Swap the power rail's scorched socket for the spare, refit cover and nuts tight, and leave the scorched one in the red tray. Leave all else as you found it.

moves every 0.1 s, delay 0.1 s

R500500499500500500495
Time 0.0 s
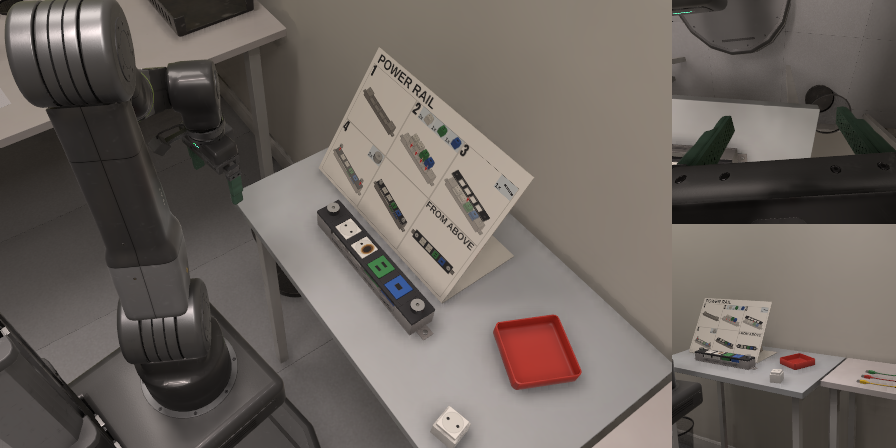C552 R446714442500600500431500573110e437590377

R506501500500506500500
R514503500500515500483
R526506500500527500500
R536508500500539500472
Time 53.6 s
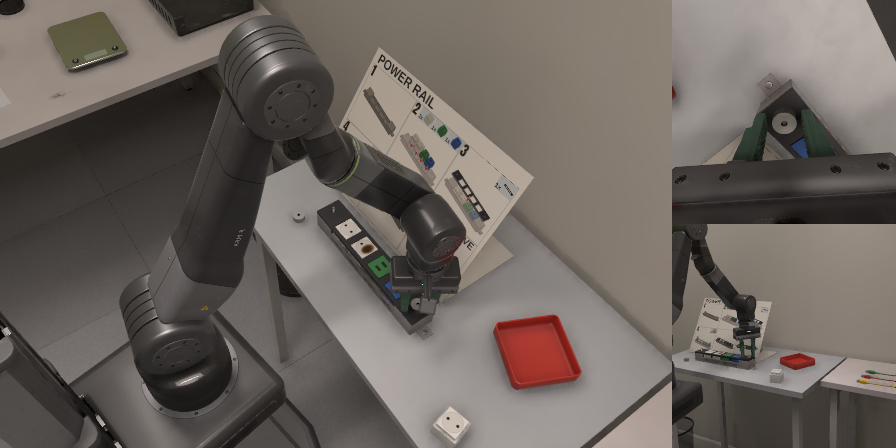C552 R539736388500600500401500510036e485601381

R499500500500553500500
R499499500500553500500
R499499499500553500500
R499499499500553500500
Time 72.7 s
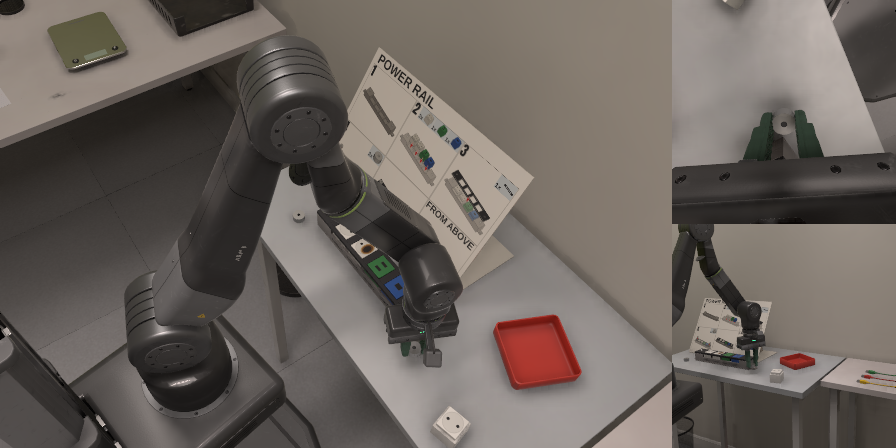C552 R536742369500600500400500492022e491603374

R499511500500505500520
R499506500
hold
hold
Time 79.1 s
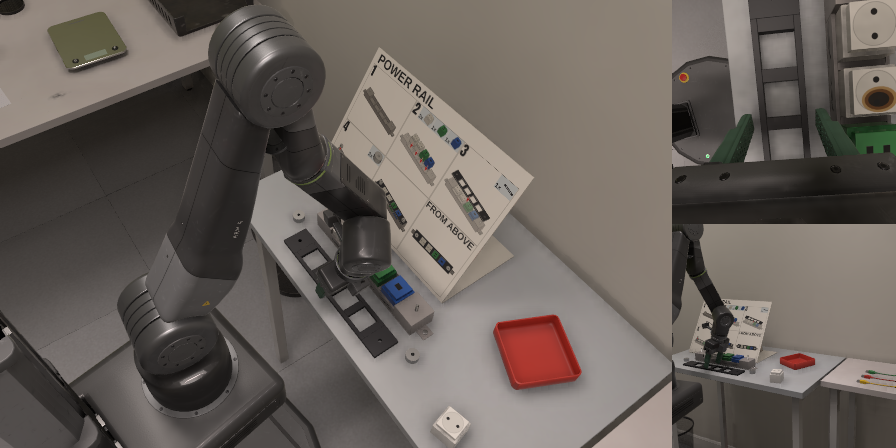C552 R502743405480594529583500556066e481600385

R511465515
R521478528
R529494536501500501500
R529507535502500501497
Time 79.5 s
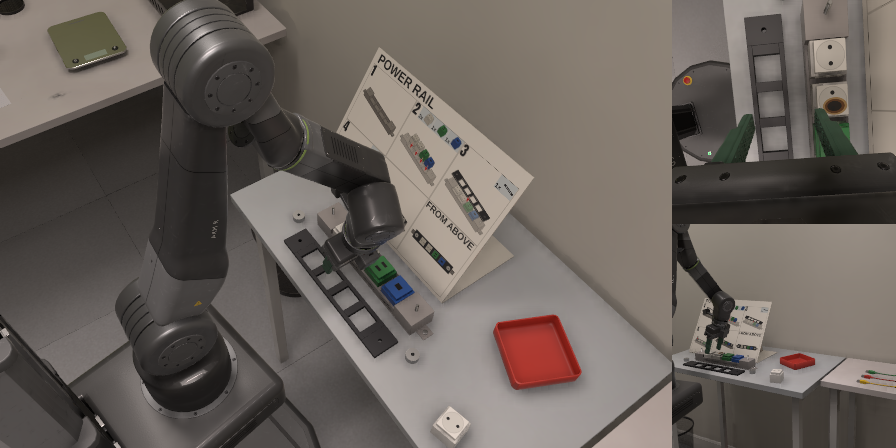C552 R509729414480594529583500556063e473596382

R519519523
R507527510
R501524502
R500516500
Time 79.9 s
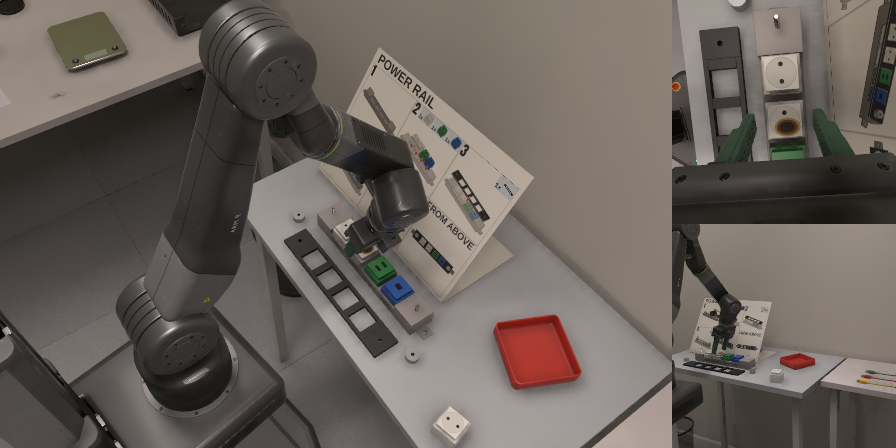C552 R516736422479593530583500556060e481602389

R499507499
hold
R499500499
R499500499500500499460
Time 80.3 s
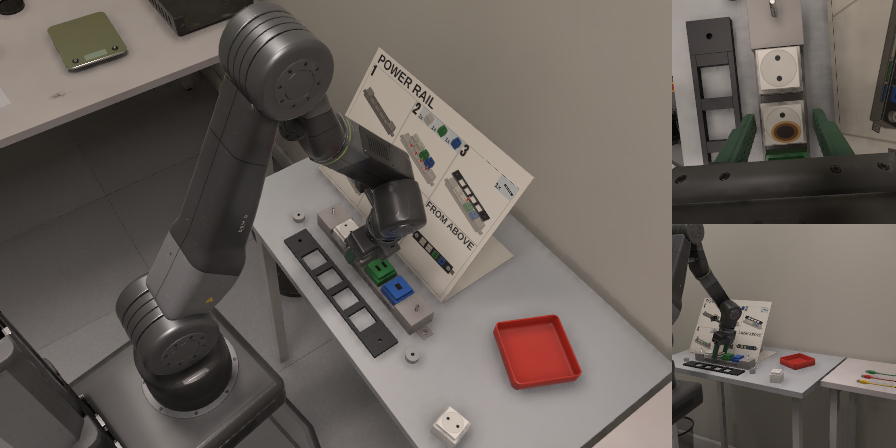C552 R516741422480593530583500556060e485604391

R499500499500500500460
R499499500500500500460
R499499500500500500460
R499499500500500500490
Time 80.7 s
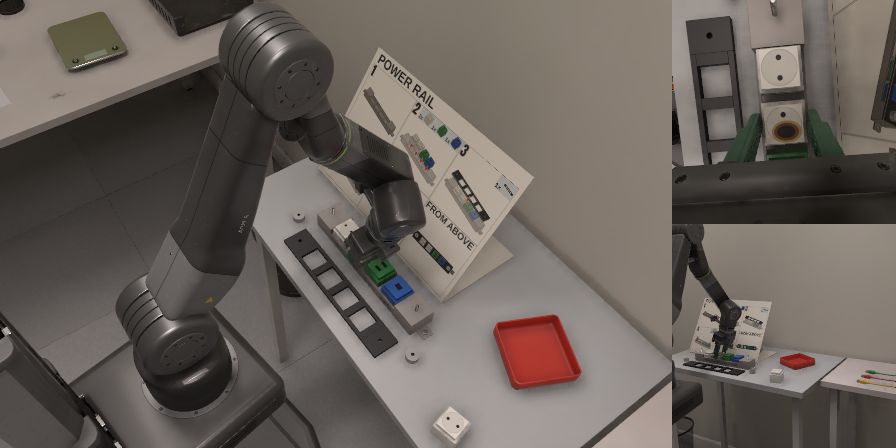C552 R516741422480593530583500556044e485604391

R499499499500500500490
R499499499500500500490
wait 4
R500490500
R500480500
R499473500
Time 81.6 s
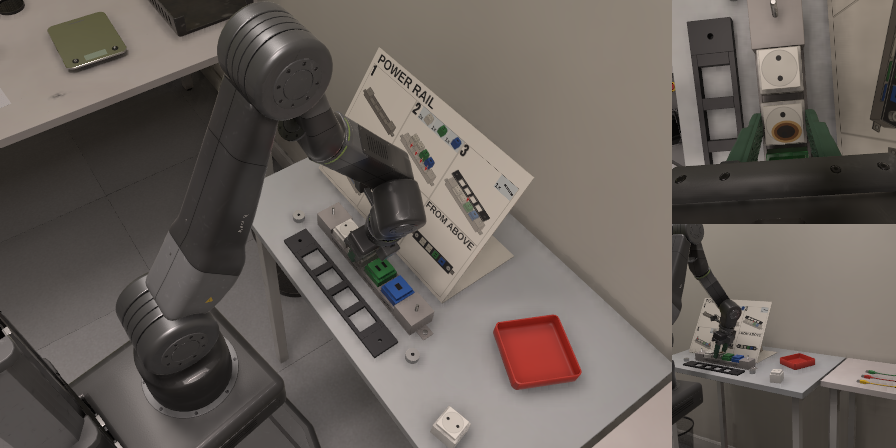C552 R516739422480593530583500556044e484603390

R500469498500501500500
R507466492499505499500
R515467483499511499500
R524478473499518500500
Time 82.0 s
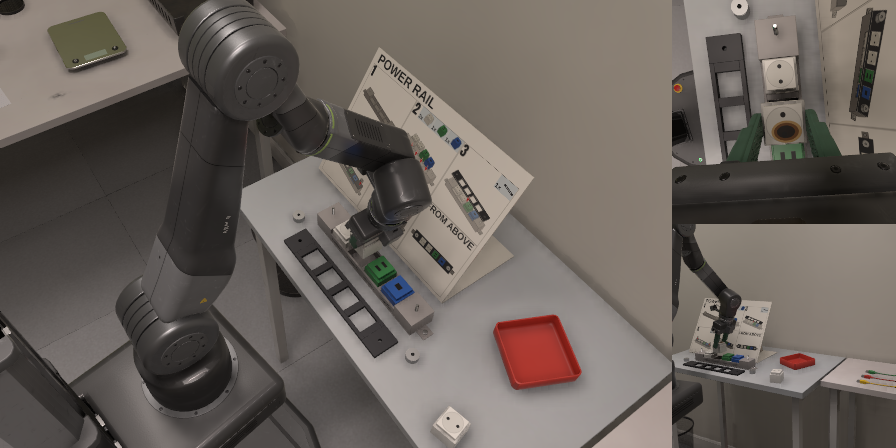C552 R517727420481593530585500553044e474597384

R532492465498523500500
R536499462498525499500
R537500461499526499500
R537500462500526499500
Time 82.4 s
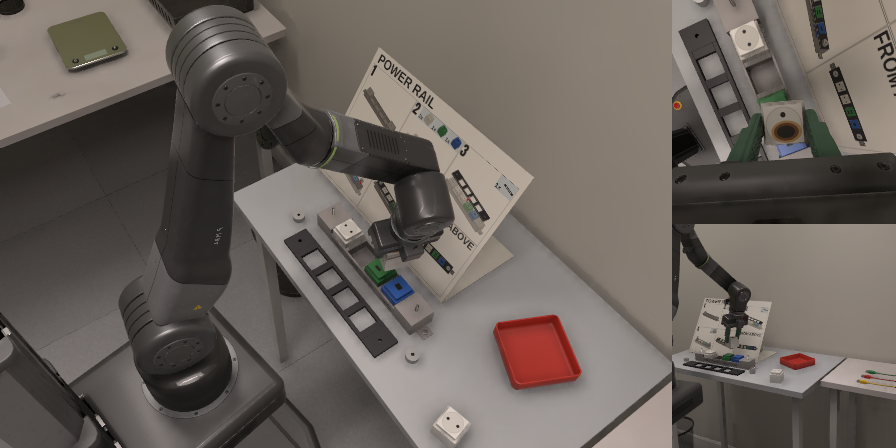C552 R530721407492594533597500524044e474596376

R538500463500526499500
R540500466500527500500
R542499469500527500500
R545500472500526499500
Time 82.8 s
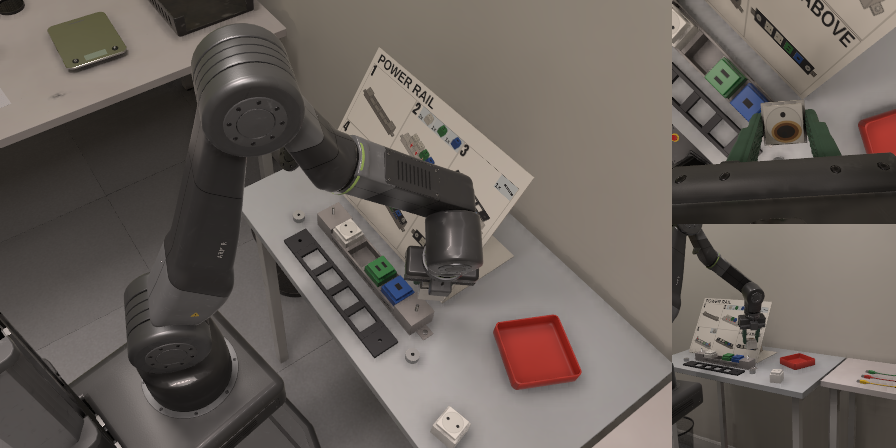C552 R547721391505594534599500485044e480597370

R546500475500526499500
R547500478499527500500
R549499481499527500500
R550499482500526499500
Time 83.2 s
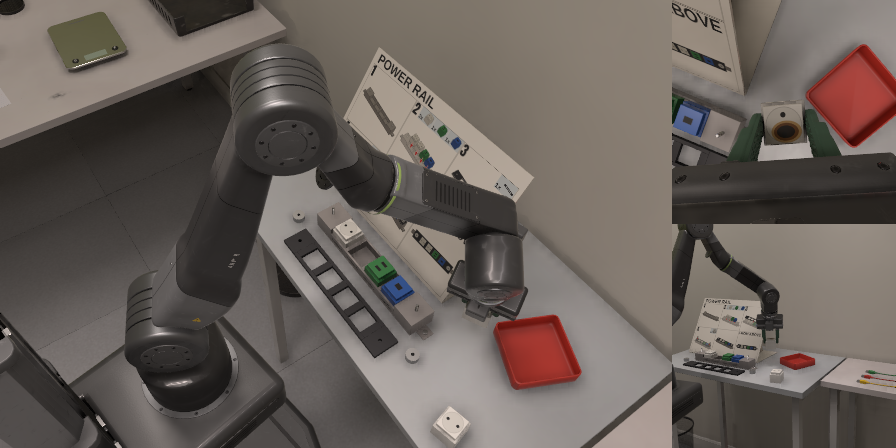C552 R567721380517594529585501448044e489601368

R548502483501525498500
R541512486501521497500
R531521490501516498500
R517523494500510499500
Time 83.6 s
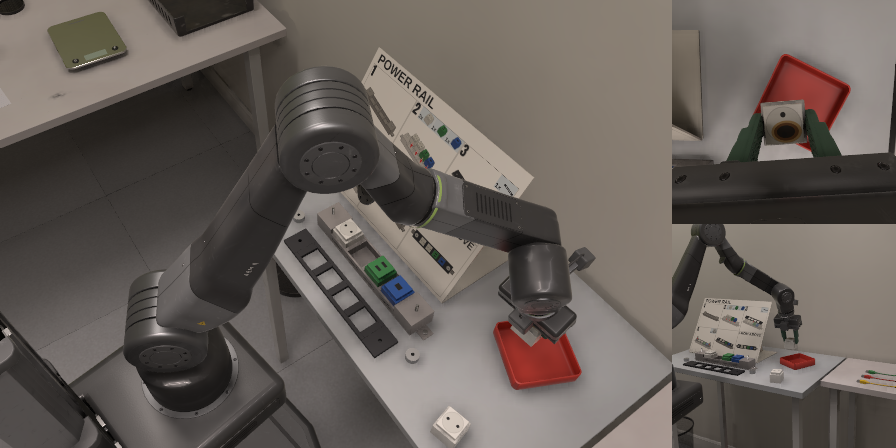C552 R587723372528594522562500421044e500608367

R505518498
R499509501
hold
R499499500
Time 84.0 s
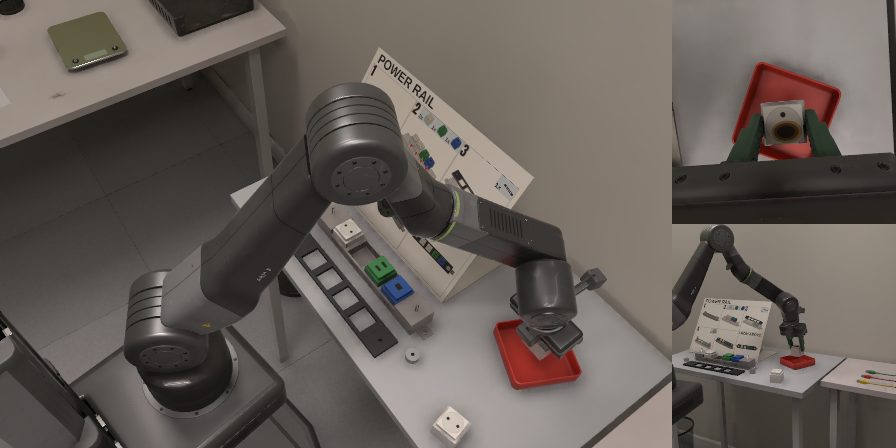C552 R592731371530593520554500416044e506612367

hold
R499500500
R499506500
R499513501
R499517500
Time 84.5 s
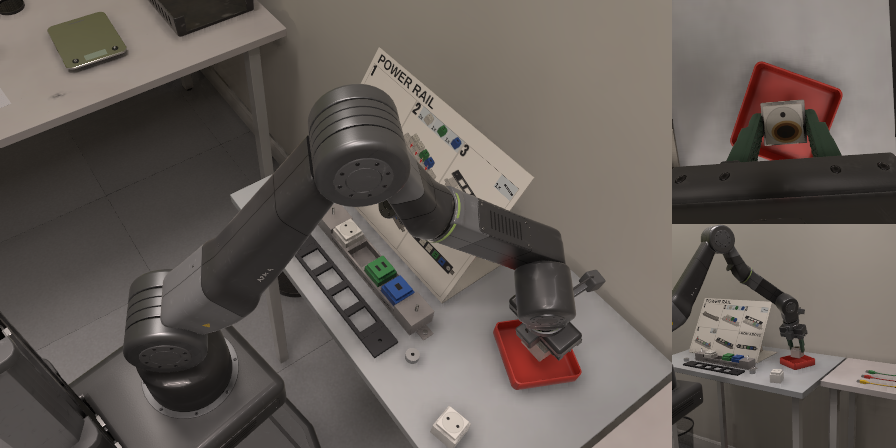C552 R592733371530593520554500416044e507613367

R499516500
R498512500
R498509500500500499516
R499505500
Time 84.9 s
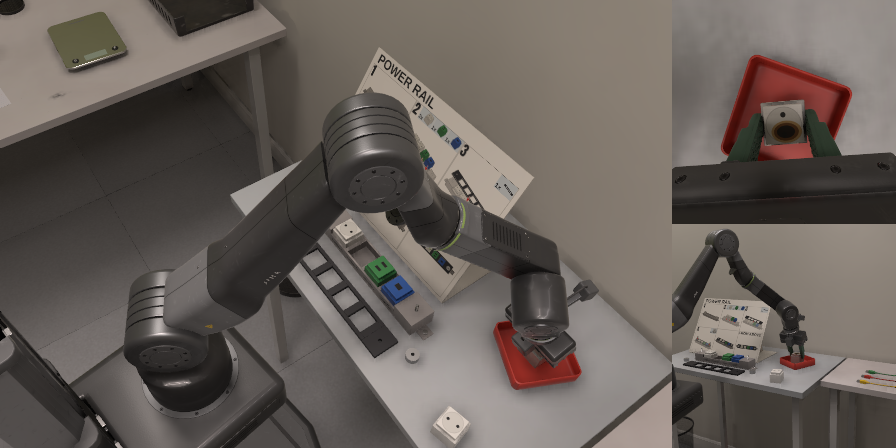C552 R592740371530593520554500416044e511616368

hold
hold
hold
hold
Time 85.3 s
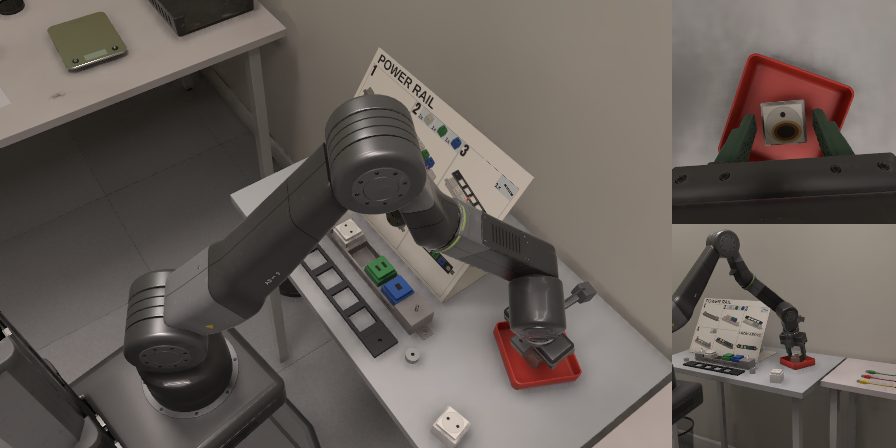C552 R592741371531593520555500416060e512617368

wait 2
R498489500
R498478500500499501500
R494466497499495501500
R488461491497488501500
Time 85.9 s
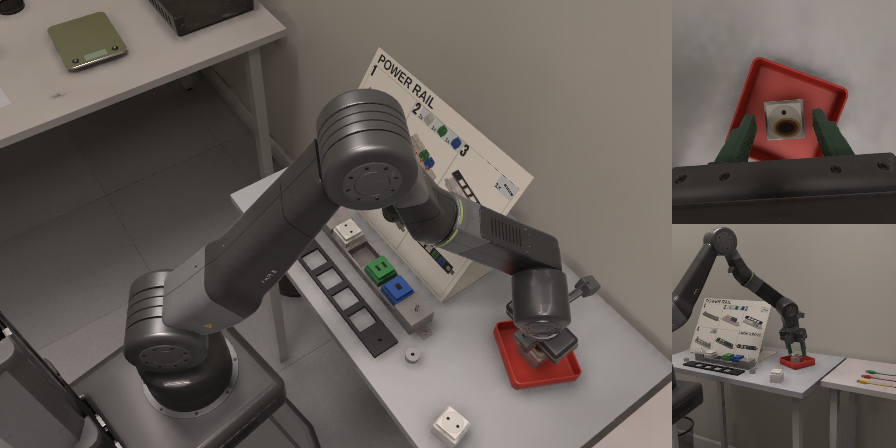C552 R591735371530593520556500417060e509615368

R476469482494473503500
R466485474492460505503
R461496470494454505500
R460499469496452505500
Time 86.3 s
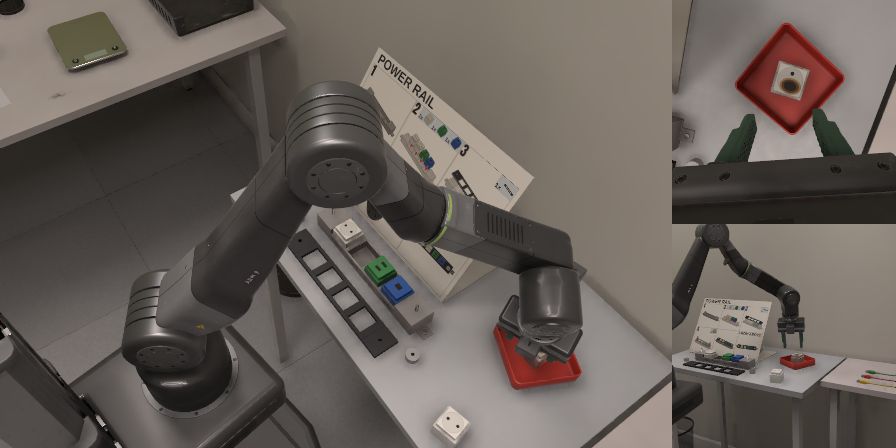C552 R580725362516596522586497450060e501608363

R459499469498451504500
R459500469501451504500
R459501469504452504500
R460502470506453504500
